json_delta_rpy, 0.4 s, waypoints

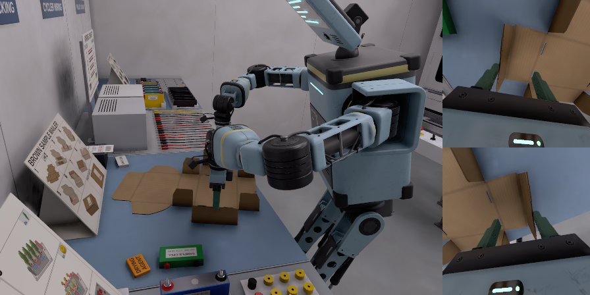R 439 -192 91, 0 6 -100, 0 -100 -6, 70. L 434 186 91, 0 -6 -100, 0 -100 6, 71. Base. Camera 414 1043 647, 2 -92 -40, -100 -4 5

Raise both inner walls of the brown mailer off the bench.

{"right": {"position": {"x": 0.3, "y": -50.2, "z": -17.2}, "rotation": {"roll": 1.4, "pitch": 0.0, "yaw": 0.1}, "grip": 0.63}, "left": {"position": {"x": -0.4, "y": 50.7, "z": -18.9}, "rotation": {"roll": -1.1, "pitch": 0.3, "yaw": -0.2}}}
